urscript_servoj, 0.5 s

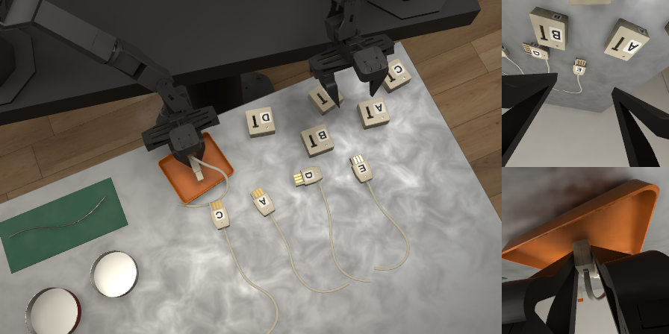R joints 62 30 102 -51 37 91, 373 -75 23, 57 9 -81, -17 98 -1, 15. L joints 53 -4 128 -42 46 86, 348 256 131, 56 7 -82, -11 99 1, 66. Camera 705 -3 1096, -27 4 -96, 22 98 -2
servoj([1.0891, 0.5242, 1.7793, -0.8931, 0.6397, 1.5918]) # right
rq_move(197) # right
servoj([0.9181, -0.0780, 2.2294, -0.7401, 0.8069, 1.4971]) # left
rq_move(0) # left

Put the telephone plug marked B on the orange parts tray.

servoj([1.0891, 0.5306, 1.7815, -0.9023, 0.6383, 1.6031]) # right
rq_move(101) # right
servoj([0.8916, -0.1193, 2.2626, -0.7343, 0.7976, 1.4759]) # left
